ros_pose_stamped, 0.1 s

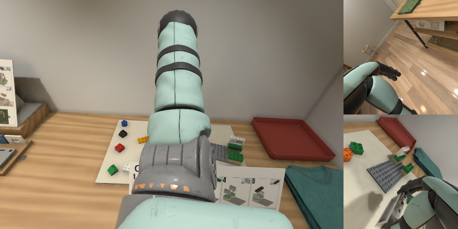R -12 -592 896, 1 0 -100, -100 1 -1, 59, tips 13 2 105, 20 73 105, 5 74 105. L 306 153 921, -5 0 -100, -100 0 5, 81, tips 13 10 103, 18 -89 104, 3 -89 105. Base. Head -84 38. Camera 34 -87 1446, 4 -78 -62, -99 -11 7
right_pose: {position: {x: -0.0120, y: -0.5916, z: 0.8957}, orientation: {x: -0.702, y: 0.712, z: -0.003, w: 0.001}}
right_gripper: {position: 0.0587}
right_thumb: {thumb_x: 0.0127, thumb_y: 0.0021, thumb_z: 0.1047}
right_index: {index_x: 0.0200, index_y: 0.0732, index_z: 0.1053}
right_middle: {middle_x: 0.0054, middle_y: 0.0737, middle_z: 0.1052}
left_pose: {position: {x: 0.3063, y: 0.1530, z: 0.9207}, orientation: {x: 0.707, y: -0.707, z: -0.018, w: 0.019}}
left_gripper: {position: 0.0806}
left_thumb: {thumb_x: 0.0127, thumb_y: 0.0103, thumb_z: 0.1033}
left_index: {index_x: 0.0178, index_y: -0.0890, index_z: 0.1043}
left_middle: {middle_x: 0.0035, middle_y: -0.0895, middle_z: 0.1053}
base: {forward: 0.0000, left: 0.0000, turn_left: 0.000}
head: {pan: -1.465, tilt: 0.664}

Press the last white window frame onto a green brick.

right_pose: {position: {x: -0.0754, y: -0.5904, z: 0.9041}, orientation: {x: -0.687, y: 0.727, z: -0.003, w: 0.001}}
right_gripper: {position: 0.0439}
right_thumb: {thumb_x: 0.0133, thumb_y: 0.0179, thumb_z: 0.1045}
right_index: {index_x: 0.0199, index_y: 0.0642, index_z: 0.1053}
right_middle: {middle_x: 0.0054, middle_y: 0.0668, middle_z: 0.1044}
left_pose: {position: {x: 0.3063, y: 0.1524, z: 0.9211}, orientation: {x: 0.707, y: -0.707, z: -0.018, w: 0.018}}
base: {forward: 0.0000, left: -0.0002, turn_left: 0.000}
